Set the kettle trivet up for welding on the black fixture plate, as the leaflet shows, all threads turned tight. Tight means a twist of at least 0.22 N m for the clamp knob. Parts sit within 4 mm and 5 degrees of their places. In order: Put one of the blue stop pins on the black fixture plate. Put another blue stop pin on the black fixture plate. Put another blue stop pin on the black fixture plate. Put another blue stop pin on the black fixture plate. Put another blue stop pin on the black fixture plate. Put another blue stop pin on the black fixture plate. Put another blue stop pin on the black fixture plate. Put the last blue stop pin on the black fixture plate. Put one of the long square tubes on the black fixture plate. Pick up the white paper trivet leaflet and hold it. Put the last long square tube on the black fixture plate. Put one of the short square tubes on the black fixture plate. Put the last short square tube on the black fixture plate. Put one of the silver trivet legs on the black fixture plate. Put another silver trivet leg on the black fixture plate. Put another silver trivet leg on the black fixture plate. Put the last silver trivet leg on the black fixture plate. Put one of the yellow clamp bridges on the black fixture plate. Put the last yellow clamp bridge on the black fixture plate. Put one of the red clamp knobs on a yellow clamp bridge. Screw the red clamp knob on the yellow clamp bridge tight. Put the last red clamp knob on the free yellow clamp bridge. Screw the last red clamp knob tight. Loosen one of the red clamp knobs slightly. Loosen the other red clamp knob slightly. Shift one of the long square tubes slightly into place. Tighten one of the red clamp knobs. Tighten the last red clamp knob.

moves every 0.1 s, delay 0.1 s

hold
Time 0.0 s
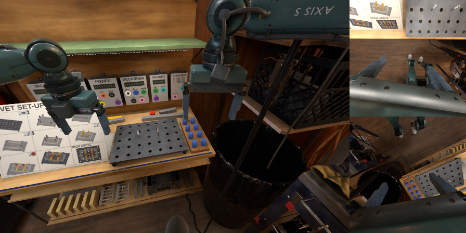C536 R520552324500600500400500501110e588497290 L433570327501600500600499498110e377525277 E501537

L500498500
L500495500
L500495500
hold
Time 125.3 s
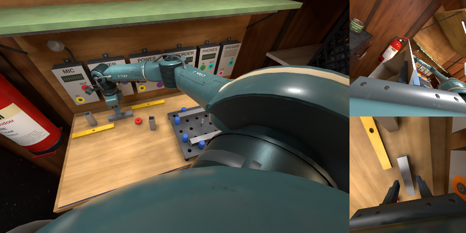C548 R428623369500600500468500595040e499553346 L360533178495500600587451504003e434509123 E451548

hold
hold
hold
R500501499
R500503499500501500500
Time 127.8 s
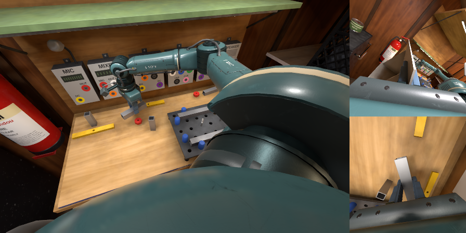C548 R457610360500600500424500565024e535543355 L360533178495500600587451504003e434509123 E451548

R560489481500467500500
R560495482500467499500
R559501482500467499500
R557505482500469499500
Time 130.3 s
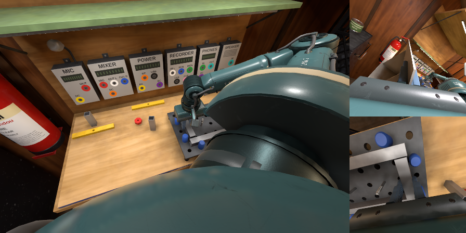C548 R511618344498600506405500468024e583536337 L360533178495500600587451504003e434509123 E451548

R499508501496500499500
R499506500497500499500
R500504500
R500503500
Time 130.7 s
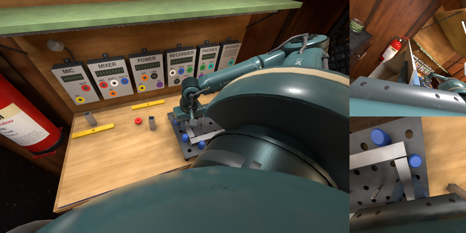C548 R511622344500600500405500468024e581538339 L360533178495500600587451504003e434509123 E451548

hold
hold
hold
R500500500500500500500
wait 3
R500500500500500500514
hold
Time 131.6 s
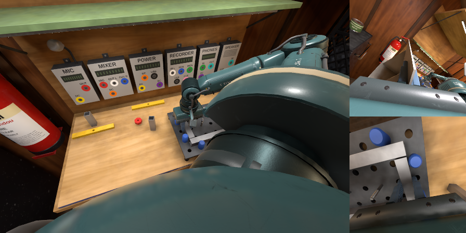C548 R511622344500600501405500469024e580538339 L360533178495500600587451504003e434509123 E451548

hold
hold
R500499500
R500497500
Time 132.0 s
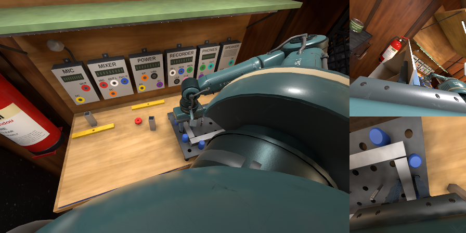C548 R511622344500600501405500469038e580538339 L360533178495500600587451504003e434509123 E451548

R500491502500502501500
R499482506500506504500
R502475514501510507500
R511474525502515508500
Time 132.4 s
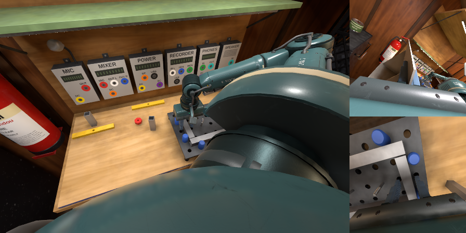C548 R511616346496600501403496474038e585535335 L360533178495500600587451504003e434509123 E451548

R520478536503521508504
R527487545504525507500
R532495551504527506500
R534501553503528506500e511499487
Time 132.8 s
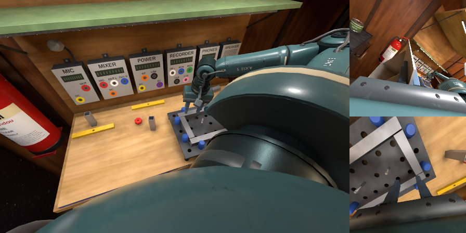C548 R520608363486599509401485507042e593531326 L360533178495500600587451504003e434509123 E451548

R534505554503530507500
R534508554504531507500
R534511553504530507500
R534512553503529508500
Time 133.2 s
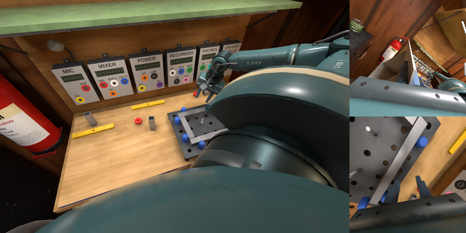C548 R533610384483597519414476544042e594531324 L360533178495500600587451504003e434509123 E451548

R534514553503527508500
R533514551503524507500
R530514547503521507500
R525512540502517506500
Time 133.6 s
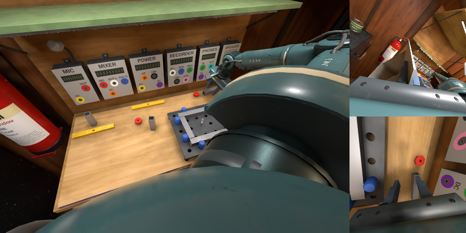C548 R550617410481593532445463575042e589534331 L360533178495500600587451504003e434509123 E451548

R518509529502512504500
R508505514
R502502503
R499500500500500500500
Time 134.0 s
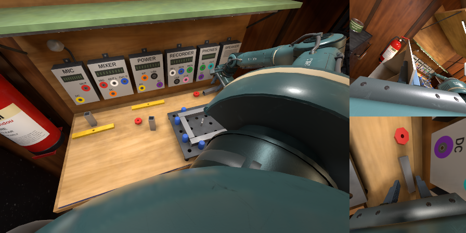C548 R557620420482591537459459581042e585536335 L360533178495500600587451504003e434509123 E451548

hold
hold
hold
R500502500
R501504502
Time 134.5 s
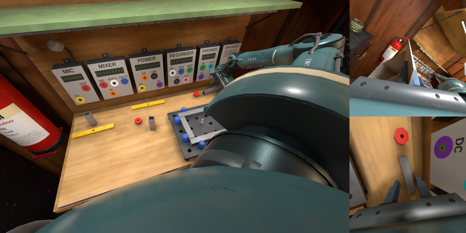C548 R556620420482591537459459582042e585536335 L360533178495500600587451504003e434509123 E451548

R500509504
R498513505
R497517506500501500500
R497518507
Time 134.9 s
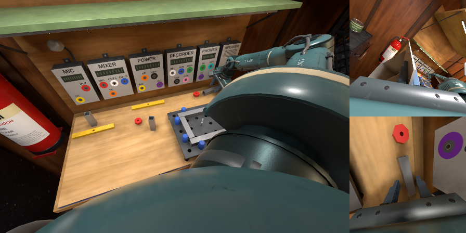C548 R556625422482591537460459582042e581538338 L360533178495500600587451504003e434509123 E451548

R498513505
R499506503500500500460
R500502500500500500460
R500500500500500500463
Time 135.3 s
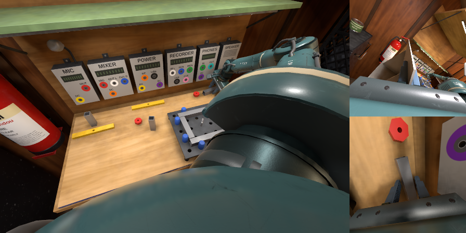C548 R555629424482591537460459582030e578540340 L360533178495500600587451504003e434509123 E451548

R500500500
R499503500
R500500499
R501496497
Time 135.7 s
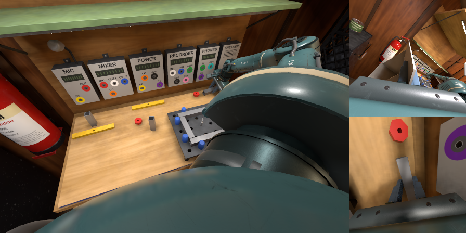C548 R555628424482591537460459582027e579539340 L360533178495500600587451504003e434509123 E451548

R502490496
R503484493500501501500
R504479484496508503500
R507474474492518504500e524491478
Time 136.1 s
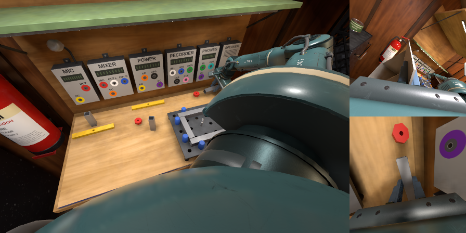C548 R556623420482592536462460583026e582537337 L360533178495500600587451504003e434509123 E451548

R509471466490526506500e528491472
R509470460488531507500e526491470
R510470457487535506500
R510470456486537505500
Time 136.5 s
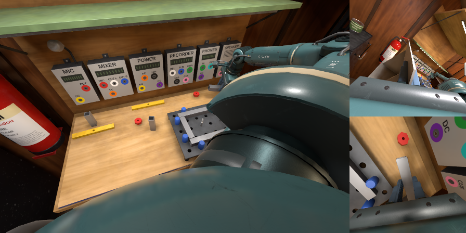C548 R560611405487595527503473596025e593533326 L360533178495500600587451505003e434509123 E451548

R510471456487537505500
R509473459489535504500
R507478465490530502500e510493479
R505483473492523501500
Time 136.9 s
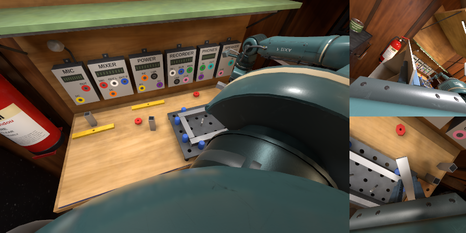C548 R565597385493599514558492581025e602527311 L360533178495500600587451504003e434509123 E451548

R503490485496513500500
hold
R500500500499501500500
hold
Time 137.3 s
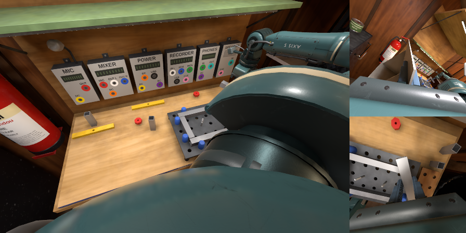C548 R566595382495599512567495574025e603526309 L360533178495500600587451504003e434509123 E451548

R500501498500501500500
R503507489498508500500
R506515479496517500500
R507521472494522500500
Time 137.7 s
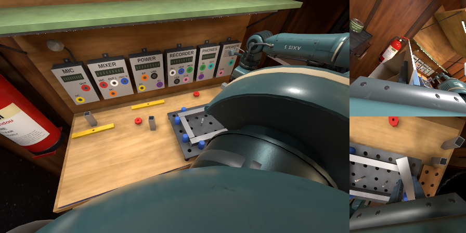C548 R566597378496599509574497568025e603525308 L360533178495500600587451504003e434509123 E451548

R507523469493524499500e503497491
R507521471494523498500e503499492
R506517476496520498500
R503510486498512499500
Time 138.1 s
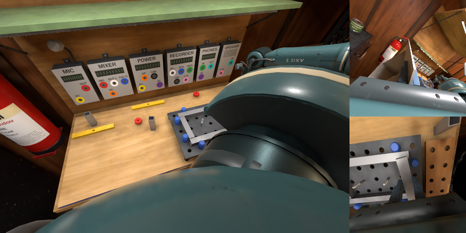C548 R570608365500600501594500535025e605524303 L360533178495500600587451504003e434509123 E451548

R501503495499504500500
hold
hold
hold
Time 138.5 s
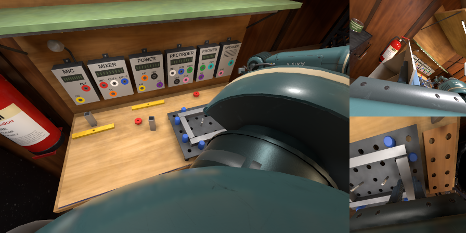C548 R570609363500600500595500532025e605523303 L360533178495500600587451504003e434509123 E451548

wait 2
R500499501501500496500
R500498502503500493500
R499498501502500494500
hold
